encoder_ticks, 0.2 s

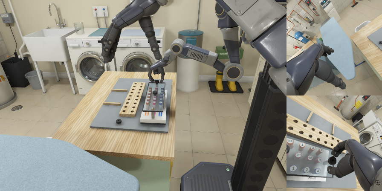R joints 64 -13 -56 115 -14 -71 5, 419 -223 114, -1 0 -100, 96 -28 -1, 37, tips 15 21 124, 24 73 125, 6 73 125, -10 41 63, -22 39 58. L joints 81 90 -49 106 86 -96 23, 420 363 471, 0 0 -100, -100 0 0, 96, tips 15 12 123, 21 -106 124, 4 -106 125, -13 -107 122, -28 -104 102. Torso joints 685. Base. Camera 321 816 627, 15 -85 -50, -99 -15 -5
2772,1905,1407,3351,1887,1244,2109,37,15,21,124,24,73,125,6,73,125,-10,41,63,-22,39,58,2973,3073,1495,3254,3031,956,2306,96,15,12,123,21,-106,124,4,-106,125,-13,-107,122,-28,-104,102,685,0,0,2048

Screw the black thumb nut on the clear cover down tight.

2750,1971,1518,3337,2164,1193,1763,37,15,20,124,24,73,125,6,73,125,-10,41,65,-21,39,59,2973,3073,1494,3253,3031,956,2306,96,15,12,123,21,-106,124,4,-106,125,-13,-107,122,-28,-104,102,685,0,0,2048
